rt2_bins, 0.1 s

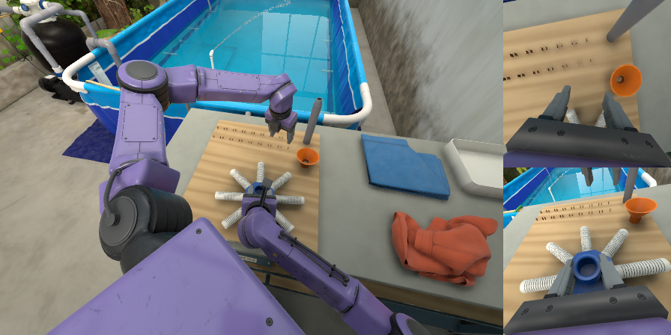R 357 292 95, 61 57 -54, 68 -73 0, 46. L 554 382 151, 22 2 -98, 22 -98 3, 60. Base. Head 47 53. Camera 101 55 678, 41 44 -80, 73 -68 0

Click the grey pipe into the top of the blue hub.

0 128 128 128 128 128 128 159 139 129 134 128 125 114 92 128 128 128 128 128
